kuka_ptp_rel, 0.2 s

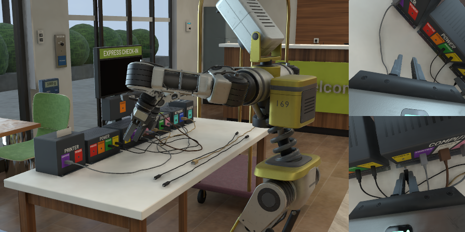R joints 89 -6 -109 58 72 -58 66, 595 75 53, 49 7 -87, 13 -99 0, 11. L joints 106 50 -115 116 -115 84 -69, 471 271 115, 37 34 -87, 68 -74 0, 24. Torso joints 390. Base. Camera -657 1470 523, 59 -78 -20, -80 -60 0

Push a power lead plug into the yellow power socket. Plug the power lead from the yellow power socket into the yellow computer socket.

R: PTP_REL {A1 -0.86, A2 -1.46, A3 0.70, A4 -4.28, A5 0.91, A6 0.36, A7 -3.11}
R: GRIP(0.0)
